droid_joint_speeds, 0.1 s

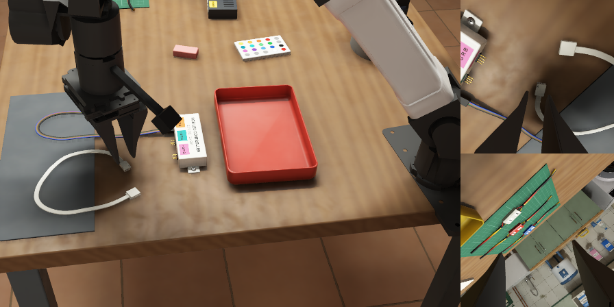R joints -17 -56 152 30 72 23, 285 -297 977, 82 7 -56, 26 84 48, 75. L joints 20 41 71 66 89 -50, 466 184 882, 2 -2 -100, 94 34 1, 20. Camera 500 774 1435, -21 -69 -69, -96 27 3

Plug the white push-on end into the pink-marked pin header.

[0.00, 0.00, 0.00, 0.00, 0.00, 0.00, 0.00, -0.01, 0.02, 0.02, -0.06, 0.00, 0.01, 0.73]
